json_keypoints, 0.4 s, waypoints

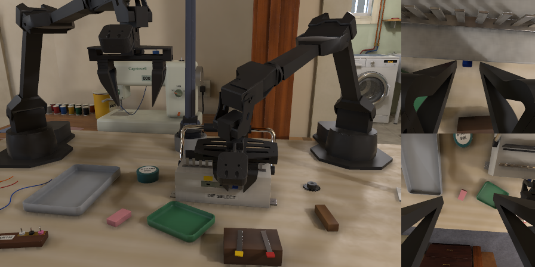R 342 -85 224, -3 -1 -100, 1 100 -1, 66. L 366 113 51, -27 4 -96, 14 99 0, 30. Camera 955 60 349, -95 -3 -30, -3 100 -1
{"right": {"points": [345.4, -84.4, 344.0, 341.4, -128.3, 224.4, 341.9, -42.3, 223.7]}, "left": {"points": [399.0, 108.0, 166.5, 369.9, 137.4, 51.1, 363.0, 87.8, 51.1]}}

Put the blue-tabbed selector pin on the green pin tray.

{"right": {"points": [345.2, -84.4, 344.0, 341.1, -128.1, 224.4, 341.5, -42.1, 223.8]}, "left": {"points": [398.6, 106.9, 166.4, 367.1, 122.1, 51.1, 364.1, 100.7, 51.1]}}
